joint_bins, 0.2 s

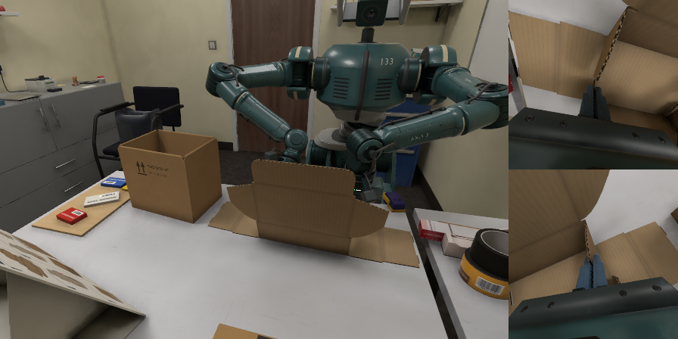R joints 94 39 -123 114 -143 70 -72, 505 -202 50, 61 -19 -77, -24 -97 5, 3. L joints 86 10 -102 76 95 -79 66, 469 3 50, -11 0 -99, 1 -100 0, 3. Torso joints 316. Base. Camera 1105 -47 478, -86 -28 -43, -30 95 -2

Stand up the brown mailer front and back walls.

124 131 128 131 119 126 135 0 128 129 127 131 125 130 131 0 128 128 128 128
